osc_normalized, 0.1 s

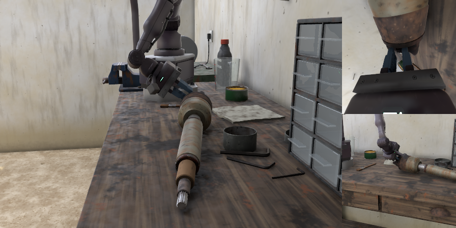R 229 -359 975, 74 33 -58, -57 -14 -81, 17. Camera 626 -1290 1169, -42 87 -25, 90 43 -2

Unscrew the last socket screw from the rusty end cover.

[0.000, 0.000, 0.000, 0.000, 0.000, 0.000, 0.64]
